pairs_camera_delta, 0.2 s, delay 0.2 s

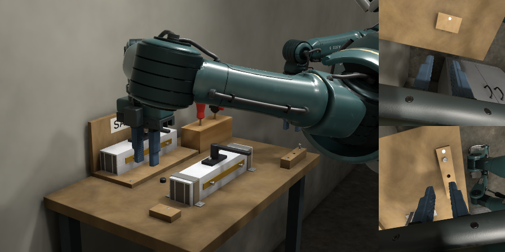R 288 0 1356, 0 96 28, 83 16 -54, 24. L -87 64 979, 1 96 29, 82 16 -55, 28. Base. Camera 497, 0 -96 -29

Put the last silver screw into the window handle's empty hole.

R: position x=+32 y=+42 z=+38 rotation rx=+0.1 ry=+0.1 rz=-0.2 | L: position x=+0 y=+0 z=+0 rotation rx=+0.0 ry=+0.0 rz=+0.0 | base forward=+0 left=+0 turn_left=+0.0
